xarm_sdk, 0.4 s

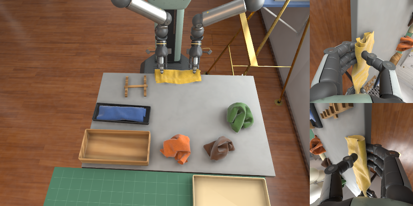R 513 -32 802, 67 3 -74, -74 0 -67, 18, tips 0 -18 144, 23 16 146, 0 18 146, -23 18 146. L 514 163 803, 68 -3 -74, 74 -2 68, 2, tips 0 8 140, 23 -13 144, 0 -12 144, -23 -14 145. Base. Camera 1435 9 1870, -54 -6 -84, -5 100 -4
right.set_servo_cartesian([513.2, -32.2, 802.2, -138.0, 1.4, -88.8])
right.set_gripper_position(123)
right.move_thumb(0.0, -17.7, 143.6)
right.move_index(23.0, 16.0, 146.1)
right.move_middle(0.0, 18.2, 146.2)
right.move_ring(-23.0, 18.3, 145.8)
left.set_servo_cartesian([514.4, 162.7, 803.4, 137.3, 0.5, 88.3])
left.set_gripper_position(16)
left.move_thumb(0.0, 8.1, 140.1)
left.move_index(23.0, -13.2, 144.5)
left.move_middle(0.0, -12.0, 144.0)
left.move_ring(-23.0, -14.0, 144.6)
base.move(0.0, 0.0, 0.0)

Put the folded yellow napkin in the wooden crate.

right.set_servo_cartesian([513.2, -32.1, 802.1, -138.0, 1.4, -88.8])
right.set_gripper_position(141)
right.move_thumb(0.0, -20.1, 144.9)
right.move_index(23.0, 18.2, 147.1)
right.move_middle(0.0, 18.4, 147.1)
right.move_ring(-23.0, 18.4, 146.9)
left.set_servo_cartesian([514.7, 162.7, 803.1, 137.3, 0.5, 88.4])
left.set_gripper_position(55)
left.move_thumb(0.0, 14.1, 144.4)
left.move_index(23.0, -14.2, 146.3)
left.move_middle(0.0, -12.3, 146.1)
left.move_ring(-23.0, -15.2, 146.5)
base.move(0.1, 0.0, 0.0)
